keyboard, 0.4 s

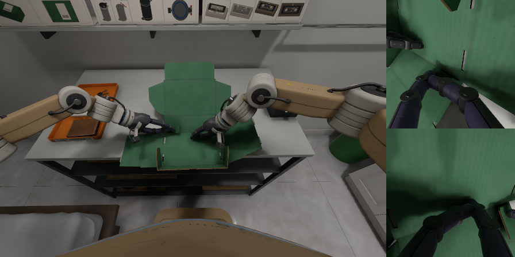R 32 521 329, -44 89 14, -90 -44 -3, 0, tips 0 24 137, 0 32 157. L -114 507 347, 69 71 13, -70 70 -14, 0, tips 0 -24 137, 0 -32 157. Base. Head 0 54. Camera 1311, 0 81 58, 100 0 0

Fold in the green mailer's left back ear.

R> thumb 0 0 1 L> d6 f8 w4 thumb 0 -3 -1 index 0 0 -1
